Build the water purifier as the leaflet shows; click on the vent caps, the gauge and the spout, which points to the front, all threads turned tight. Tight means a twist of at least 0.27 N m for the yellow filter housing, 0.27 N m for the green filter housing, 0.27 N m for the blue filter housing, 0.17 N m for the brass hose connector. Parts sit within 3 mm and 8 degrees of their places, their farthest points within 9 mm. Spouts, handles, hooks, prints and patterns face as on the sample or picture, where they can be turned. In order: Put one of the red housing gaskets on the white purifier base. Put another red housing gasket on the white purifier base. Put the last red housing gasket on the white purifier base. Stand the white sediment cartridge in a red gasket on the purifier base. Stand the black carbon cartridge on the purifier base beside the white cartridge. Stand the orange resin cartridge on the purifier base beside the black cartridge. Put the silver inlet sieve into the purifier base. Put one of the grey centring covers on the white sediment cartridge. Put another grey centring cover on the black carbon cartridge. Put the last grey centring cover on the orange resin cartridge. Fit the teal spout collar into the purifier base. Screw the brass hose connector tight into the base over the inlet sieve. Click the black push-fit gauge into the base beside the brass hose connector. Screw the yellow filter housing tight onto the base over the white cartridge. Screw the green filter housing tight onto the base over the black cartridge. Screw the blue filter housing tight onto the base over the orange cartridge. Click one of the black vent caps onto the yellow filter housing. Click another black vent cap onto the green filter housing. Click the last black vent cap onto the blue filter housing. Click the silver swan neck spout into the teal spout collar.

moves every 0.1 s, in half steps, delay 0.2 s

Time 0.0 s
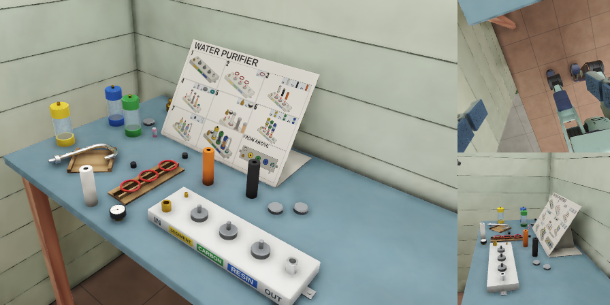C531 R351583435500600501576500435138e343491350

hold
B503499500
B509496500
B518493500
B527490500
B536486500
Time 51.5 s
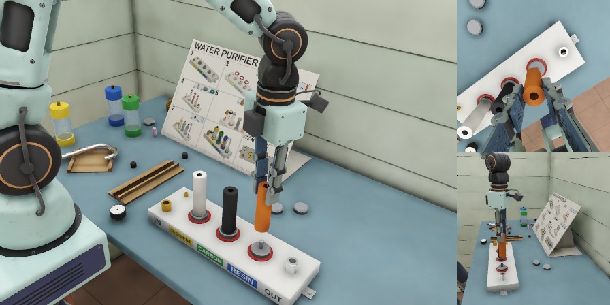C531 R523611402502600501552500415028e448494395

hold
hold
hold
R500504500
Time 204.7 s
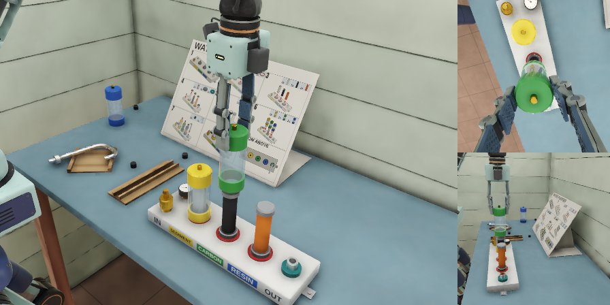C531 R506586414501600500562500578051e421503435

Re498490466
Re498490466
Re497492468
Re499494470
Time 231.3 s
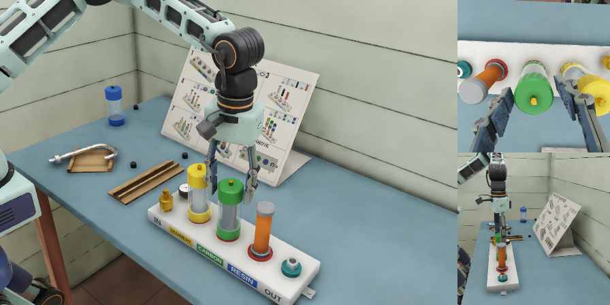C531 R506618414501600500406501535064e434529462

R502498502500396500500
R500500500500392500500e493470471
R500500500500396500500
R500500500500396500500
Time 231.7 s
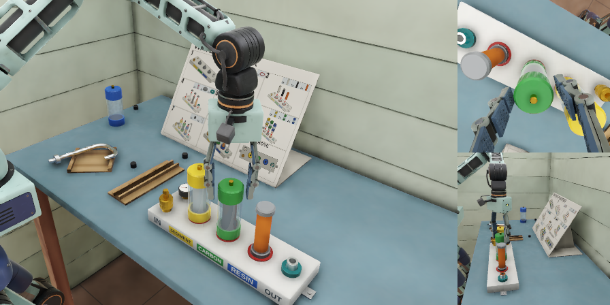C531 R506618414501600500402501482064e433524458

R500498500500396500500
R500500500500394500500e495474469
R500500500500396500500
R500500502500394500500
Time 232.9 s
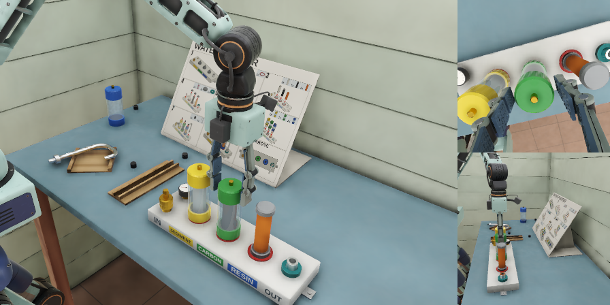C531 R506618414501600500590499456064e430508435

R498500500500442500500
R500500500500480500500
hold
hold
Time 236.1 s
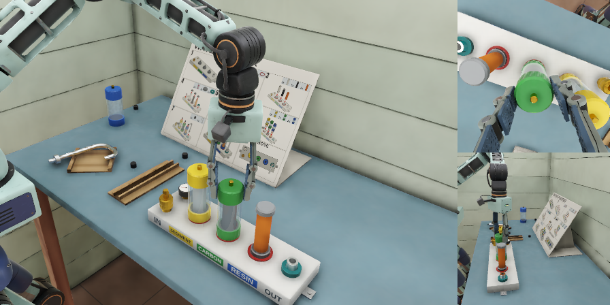C531 R506618414500600499401501512052e434527461

hold
R500500502500502500513
hold
hold
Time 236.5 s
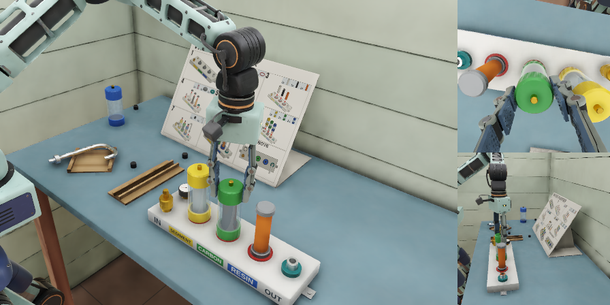C531 R506618414500600500403500522051e434528461

hold
hold
hold
R500490500
R500472500
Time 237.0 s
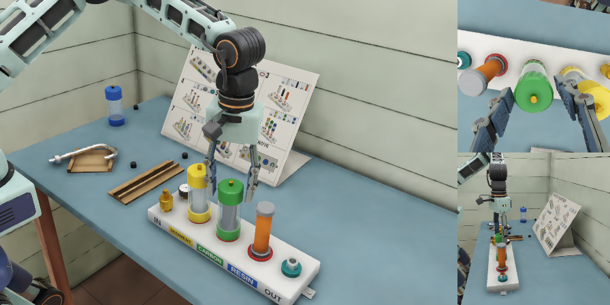C531 R506618414500600500403500523064e434528461

R498454504500496500500e486486501
R491442511500490500500
R479438530500480500500
R462446552500468500500
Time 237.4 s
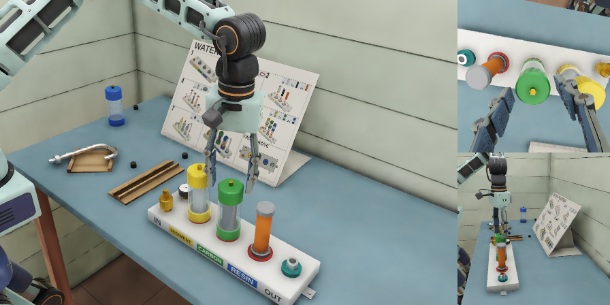C531 R505609416501600500402501520064e431524461

R448456575500454500500
R443468583500444500500e416462517
R441476584500438502500
R441482586500430502500
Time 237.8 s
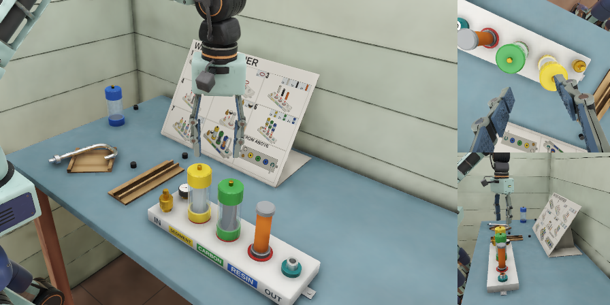C531 R495599430502600500401502487064e414515464

R441486582500426502506
R444488579500426502500
R446492579500424502500e440472480
R450494573500426500500e448478479
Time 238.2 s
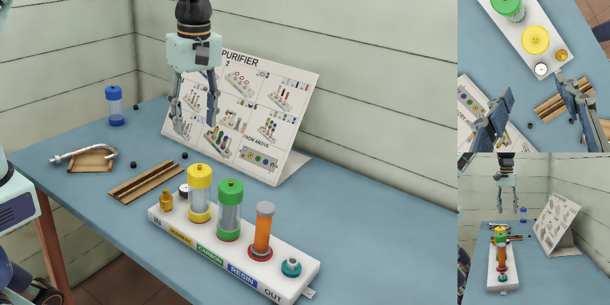C531 R484596446501600500418501443070e401509463

R452494571502426502500e457476471
R453494568502426502500e467476468
R453496568500424500500e471480469
R453498566500426500500e477484471
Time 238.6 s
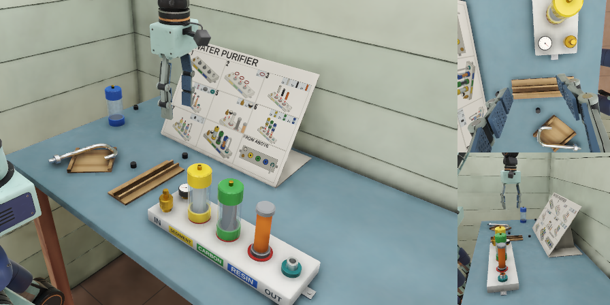C531 R472594465501600500469501405070e386501456

R455498566500426502500
R455498566500424502500
R457500562502426500500
R455500564502426500500
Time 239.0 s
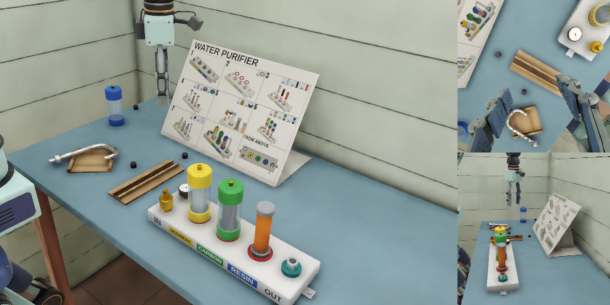C531 R463594477501600500519499402070e383499452

R455500566502424502500
R455502566500424502500e494500503
R455504564500424500500e493502507
R453504566500426500500e495504508
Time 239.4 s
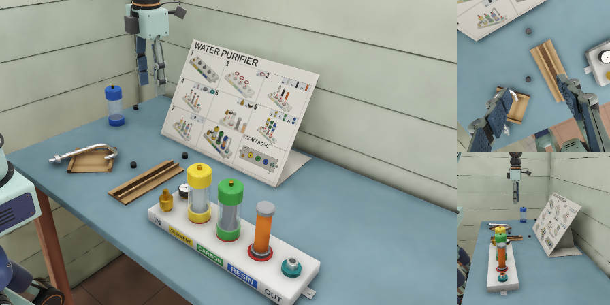C531 R453594492501600501569500428070e381497448

R453504566502426500500e497506510
R453506568502426502500
R451506569500426500500
R450508571500426500500
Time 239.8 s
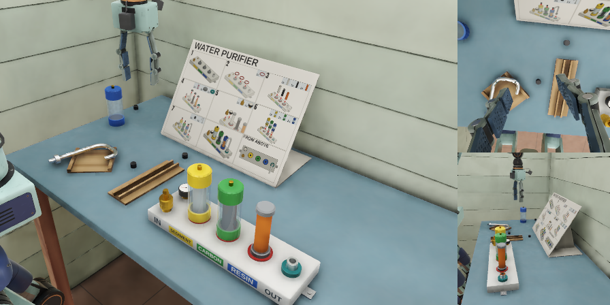C531 R443595506501600501597499477070e380498450

R448510575502424500500
R448512577502424500500
R443516581502426500500e494524540
R441522584500428502500e491530547
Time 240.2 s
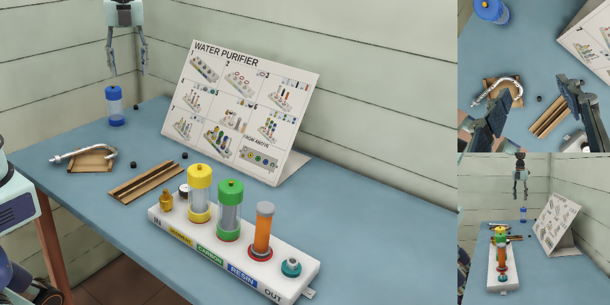C531 R432596523501600501594499534070e380501455

R439528586500432502500e495534550
R443534583502440500500e497538548
R448544573502450500500e495540546
R458554560502462500500
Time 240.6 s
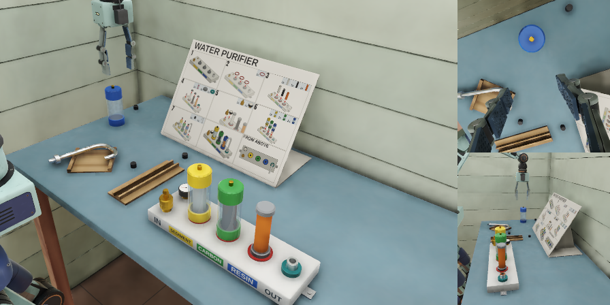C531 R419602541500600500563500577070e379507465

R472558541502472500500
R488548519502486500500
R498528504502494500500
R502510500
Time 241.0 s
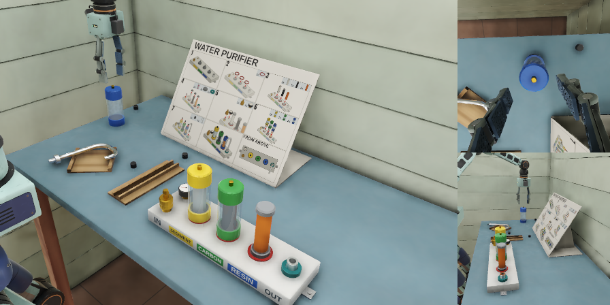C531 R411613553500600500541500591070e378516475

hold
R500500498
hold
R500500500
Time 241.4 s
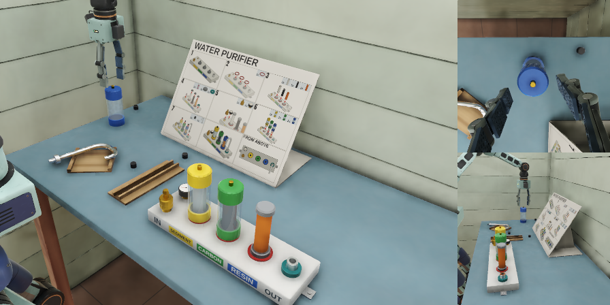C531 R411615553500600501539499592070e378517476

R500504502
R496510502
R496520500
R498532500
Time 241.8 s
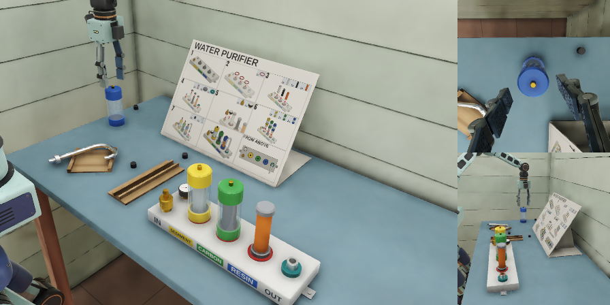C531 R411616553500600501540499592070e378517476

R500540500
R500540500
R500530500502500500500
R500518500
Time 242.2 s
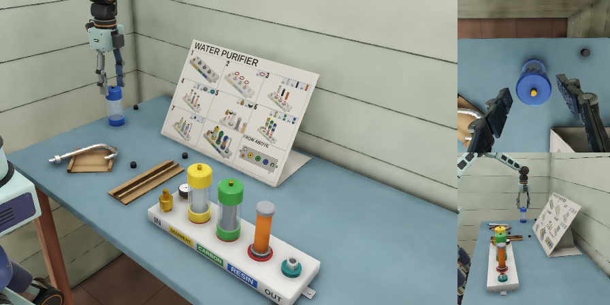C531 R411623553500600501539499592070e378519478

R500510500
hold
hold
R500498500500500500470
